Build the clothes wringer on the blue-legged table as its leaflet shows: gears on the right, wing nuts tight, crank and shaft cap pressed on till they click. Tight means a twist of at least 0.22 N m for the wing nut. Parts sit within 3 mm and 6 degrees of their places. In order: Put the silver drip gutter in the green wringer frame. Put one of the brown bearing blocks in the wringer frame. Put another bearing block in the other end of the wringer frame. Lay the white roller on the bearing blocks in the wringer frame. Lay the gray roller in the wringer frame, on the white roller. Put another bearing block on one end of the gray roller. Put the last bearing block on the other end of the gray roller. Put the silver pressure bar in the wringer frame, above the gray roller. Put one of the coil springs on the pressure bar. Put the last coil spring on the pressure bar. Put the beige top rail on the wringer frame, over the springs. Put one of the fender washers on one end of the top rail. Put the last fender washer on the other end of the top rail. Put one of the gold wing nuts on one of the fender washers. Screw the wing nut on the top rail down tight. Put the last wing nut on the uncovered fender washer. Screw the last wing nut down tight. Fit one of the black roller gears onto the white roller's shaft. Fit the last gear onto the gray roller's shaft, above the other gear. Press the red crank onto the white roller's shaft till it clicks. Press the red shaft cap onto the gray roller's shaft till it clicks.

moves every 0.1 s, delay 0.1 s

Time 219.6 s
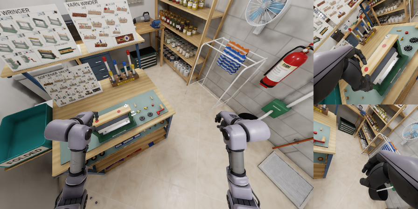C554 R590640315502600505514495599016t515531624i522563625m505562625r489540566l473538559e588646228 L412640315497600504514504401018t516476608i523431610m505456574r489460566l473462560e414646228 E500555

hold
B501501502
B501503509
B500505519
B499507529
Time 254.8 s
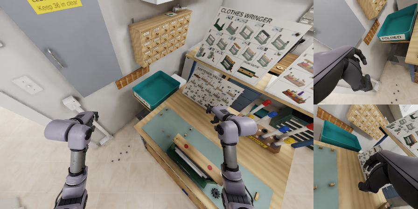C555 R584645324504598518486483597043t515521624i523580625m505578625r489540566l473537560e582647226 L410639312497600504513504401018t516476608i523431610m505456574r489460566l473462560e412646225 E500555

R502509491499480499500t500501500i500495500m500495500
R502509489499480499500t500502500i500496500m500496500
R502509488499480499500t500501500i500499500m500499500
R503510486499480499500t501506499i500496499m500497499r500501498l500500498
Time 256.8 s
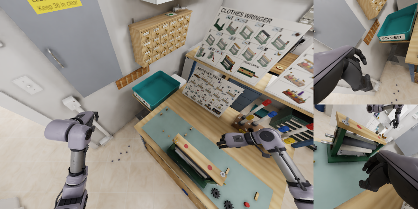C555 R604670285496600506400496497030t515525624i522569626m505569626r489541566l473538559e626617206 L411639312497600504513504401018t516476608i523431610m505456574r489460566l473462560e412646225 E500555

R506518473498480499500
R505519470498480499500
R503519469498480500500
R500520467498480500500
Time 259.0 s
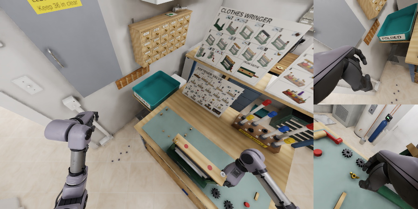C555 R603691246498600498429497429030t515525624i522569626m505569626r489541566l473538559e621624190 L411639312497600504513504401018t516476608i523431610m505456574r489460566l473462560e412646225 E500555

R502524486
R502524489500501500500
R501523494
R501520498
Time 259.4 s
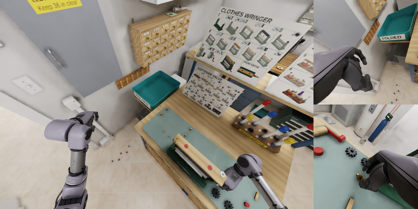C555 R603701241497600497428496430030t515525624i522569626m505569626r489541566l473538559e617628187 L410639312497600504513504401018t516476608i523431610m505456574r489460566l473462560e412646225 E500555

R500511500
R500504500
hold
hold
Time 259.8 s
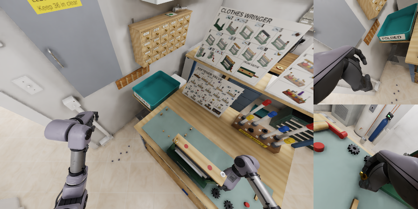C555 R604705241497600497428496430029t515525624i522569626m505569626r489541566l473538559e613632187 L411639312497600504513504401018t516476608i523431610m505456574r489460566l473462560e412646225 E500555

hold
Rt500501501i500497500m500498500
Rt500504500i499494500m500494500
Rt500505500i499494500
Rt500506500i499493500m500494500
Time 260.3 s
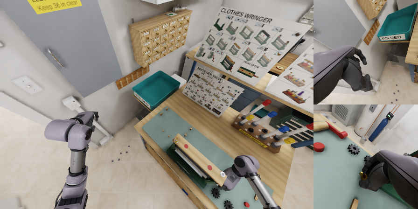C555 R604705241498600498428497430026t515525625i522566626m505567626r489541566l473538559e613632187 L411639312497600504513504401018t516476608i523431610m505456574r489460566l473462560e412646225 E500555

Rt500505500i499493500m500494500
R499501500t500506500i499493500m500494500
Rt500507499i499493499m500494499
Rt500505499i500496499m500494499
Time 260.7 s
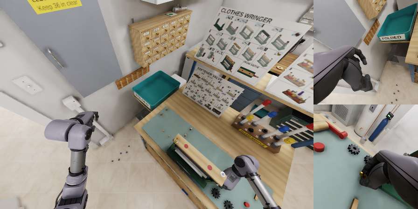C555 R604705241498600498428497430013t515530625i521558626m505559626r489541566l473538559e613632187 L411639312497600504513504401018t516476608i523431610m505456574r489460566l473462560e412646225 E500555

Rt500506498i500497499m500498499
Rt501510497i500495498m500497498r500500497l500500498
R499499500
R500487500r500500497l500500497
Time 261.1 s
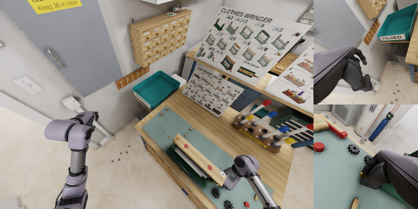C555 R604705241498600498428497430011t515531625i521556626m505557626r489541565l473538559e612632187 L411639312497600504513504401018t516476608i523431610m505456574r489460566l473462560e412646225 E500555

R500473504500502500500r500500497
R500467518501507499500
R498470533501513499500r500500497l500500498
R496475542501517500500
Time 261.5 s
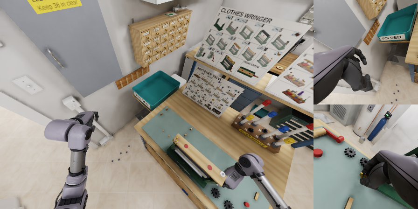C555 R604696244499600498425498434010t515531625i521556626m505557625r489541561l473538556e619625188 L411639312497600504513504401018t516476608i523431610m505456574r489460566l473462560e412646225 E500555

R496477546501519500500t500508498r500501498l500500498
R495476547501520500500t501509498l500501498
R494476546501520500500t501508498
R494474544501520500500t501509498l500501499
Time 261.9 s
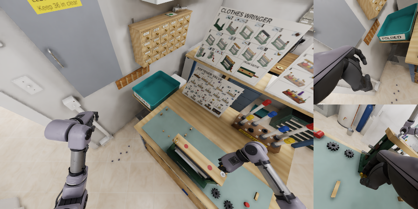C555 R602686262499600500411499455010t515531625i521556626m505558625r488541558l473538554e621624198 L410639312497600504513504401018t516476608i523431610m505456574r489460566l473462560e412646225 E500555

R494474542500520501500
R493474540500520501500
R492475538500519501500t501508498i500496499
R492476535500519500500
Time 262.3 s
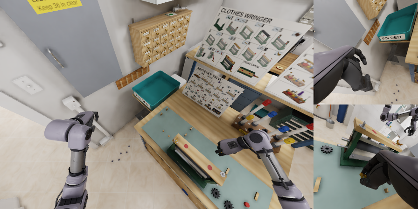C555 R599675280498600500401498483010t515531625i521556626m505558625r488542558l473539553e619625208 L411639312497600504513504401018t516476608i523431610m505456574r489460566l473462560e412646225 E500555

R492478533500520500500t501507498r500500501l500500501
R491479531500520500500
R491481530500520500500t501508498
R491484527500520500500t501509498
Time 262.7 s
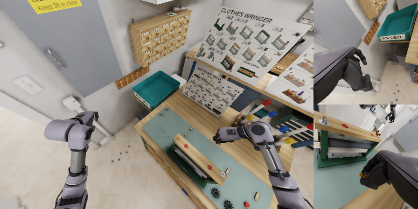C555 R596665294498600500401498512010t515531625i521556626m505558625r488542559l473539553e617626215 L411639312497600504513504401018t516476608i523431610m505456574r489460566l473462560e412646225 E500555

R490485526500520499500r500500499l500500499
R491487523500519499500i500495498m500496498
R491488522500519499500
R492490521500520499500r500501499
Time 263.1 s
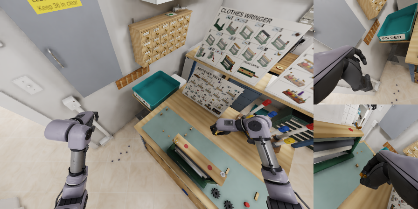C555 R592659305499600499408499540010t515532625i521556626m505558625r488542558l473539553e613629221 L410639312497600504513504401018t516476608i523431610m505456574r489460566l473462560e412646225 E500555

R492491520501520499500
R492492519501520499500
R493493517502519499500
R494493517502519499500
